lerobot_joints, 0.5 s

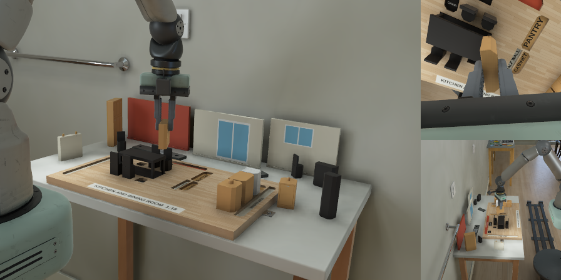R joints -14 32 -9 105 7 44 -27, 540 59 144, 0 0 -100, 47 -88 0, 18. Torso joints 528. Base. Camera -236 -490 360, 85 46 -25, 49 -87 5
{"j1.pos": -13.8, "j2.pos": 31.6, "j3.pos": -9.1, "j4.pos": 105.3, "j5.pos": 6.9, "j6.pos": 43.7, "j7.pos": -26.9, "grip.pos": 16, "t1.pos": 528.1, "forward.pos": 0.0, "left.pos": 0.0, "turn_left.pos": 0.0}

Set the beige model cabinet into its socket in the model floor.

{"j1.pos": -7.8, "j2.pos": 36.5, "j3.pos": -13.8, "j4.pos": 111.5, "j5.pos": 14.3, "j6.pos": 33.8, "j7.pos": -16.0, "grip.pos": 7, "t1.pos": 528.1, "forward.pos": 0.0, "left.pos": 0.0, "turn_left.pos": 0.0}
